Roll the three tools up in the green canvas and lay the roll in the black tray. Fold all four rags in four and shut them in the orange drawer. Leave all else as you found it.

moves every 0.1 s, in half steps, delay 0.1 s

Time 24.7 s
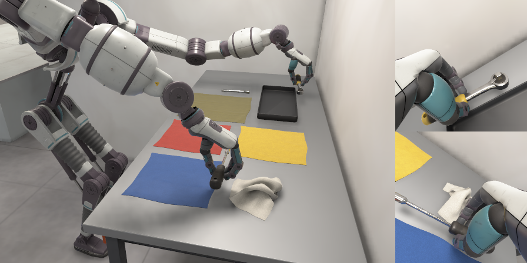C526 R518628448500600500597500477020t522540652i529579654m506582655e394515458 L626624642500600500402500522016t522459652i530422654m506422653e500598691

L443500488
L436498485498502500500
L430498484
L426498483
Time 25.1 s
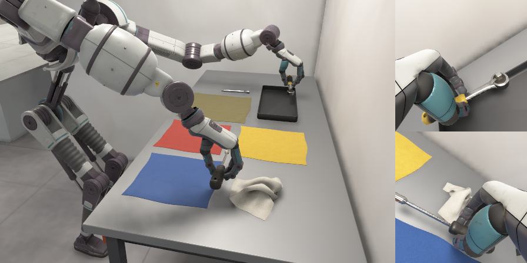C526 R518628448500600500597500477020t522540652i529579654m506582655e394515458 L614624639501600500403501523016t522459652i530422654m506422653e495605699

L421500480
L419500478
L414500477e474522533
L412500477e476518533
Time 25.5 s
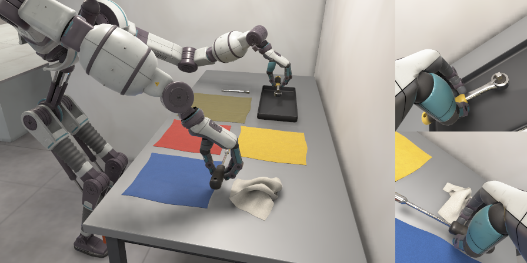C526 R518628448500600500597500477020t522540652i529579654m506582655e394515458 L598624635501600500403501523016t522459652i530422654m506422653e489612706

L410500476
L408502476501502504500
L408500476
L410500476
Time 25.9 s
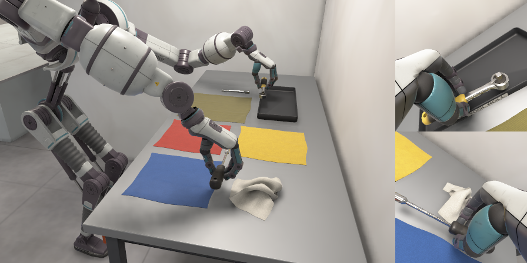C526 R518628448500600500597500477020t522540652i529579654m506582655e394515458 L579625630501600500403501523016t522459652i530422654m506422653e483617713

L412500475
L412500475
L414500477
L417502479
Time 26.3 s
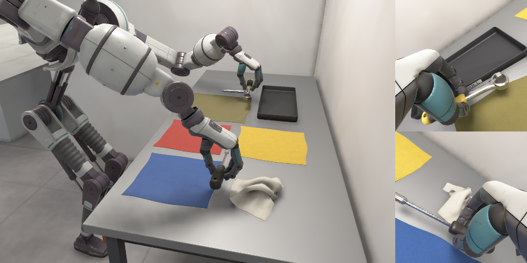C526 R518628448500600500597500477020t522540652i529579654m506582655e394515458 L561625625501600500403501523016t522459652i530422654m506422653e478621717

L423500480498502502500e486510511
L427502479
L432500482
L436502483
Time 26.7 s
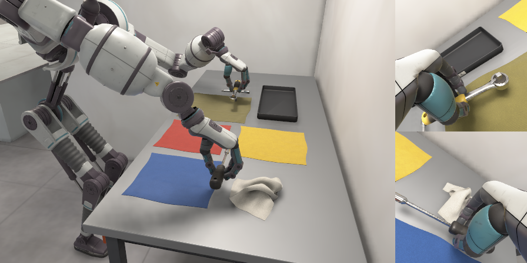C526 R518628448500600500597500477020t522540652i529579654m506582655e394515458 L545625621501600500403501524016t522459652i530422654m506422653e475624719

L443502486
L451502487
L457502490
L464504492m500507498
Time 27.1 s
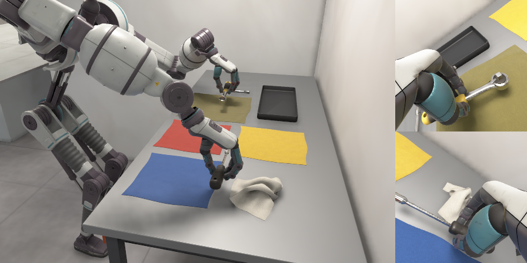C526 R518628448500600500597500477020t522540652i529579654m506582655e394515458 L533626618501600500403501524016t522459652i530422654m506422653e473627719

L466508492
L470512493
L470516493
L475520494
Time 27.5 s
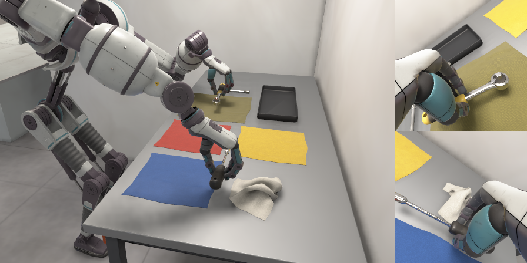C526 R518628448500600500597500477020t522540652i529579654m506582655e394515458 L527628616500600500403500524016t522459652i530422654m506422654e471629719

L477522494
L483520497
L487518498
L494516499
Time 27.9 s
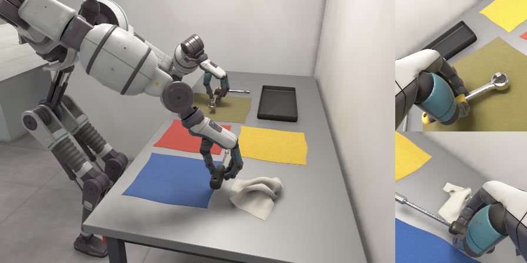C526 R518628448500600500597500477020t522540652i529579654m506582655e394515458 L522633615500600500403500524016t522459652i530422654m506422654e468632719

L498512500e495500507
L500512502e498498509
L500512502
L498512500
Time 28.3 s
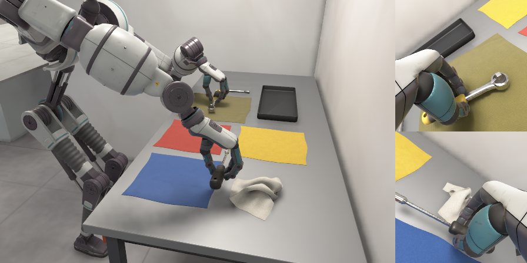C526 R518628448500600500597500477020t522540652i529579654m506582655e394515458 L522636615500600500403500524016t522459652i530422654m506422654e467632721

L498510500
L500510500
L500510500
hold
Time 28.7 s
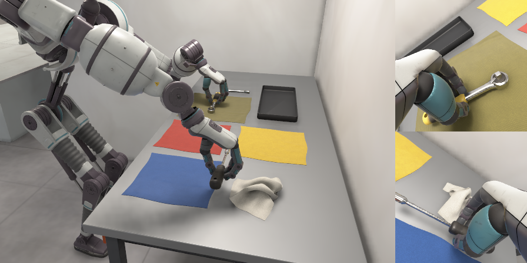C526 R518628448500600500597500477020t522540652i529579654m506582655e394515458 L522638615500600500403500524016t522458652i530422654m506421654e466633721

hold
hold
L500500500
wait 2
R499486508 Lt503472489
R499474516 Lt502479493i500516494m500506498
